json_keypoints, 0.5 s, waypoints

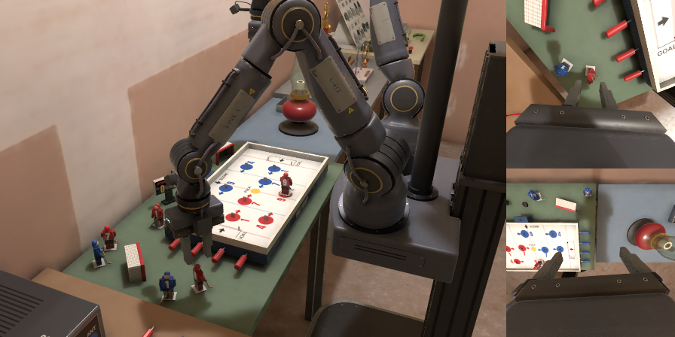R 509 -271 323, 0 0 -100, 7 -100 0, 110. L 378 416 96, -1 0 -100, -58 -81 0, 34. Base. Camera -46 1136 746, 34 -81 -47, -92 -38 0
{"right": {"points": [509.2, -270.7, 443.5, 504.5, -206.0, 323.4, 513.7, -335.6, 323.5]}, "left": {"points": [378.8, 416.0, 216.0, 362.3, 393.8, 96.1, 393.8, 438.0, 95.9]}, "base": [0.0, 0.0, 0.000]}

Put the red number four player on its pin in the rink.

{"right": {"points": [509.0, -271.0, 443.4, 504.4, -206.1, 323.5, 513.4, -335.8, 323.4]}, "left": {"points": [377.7, 415.5, 175.1, 361.6, 394.0, 55.0, 394.0, 437.5, 55.1]}, "base": [0.0, 0.1, 0.000]}
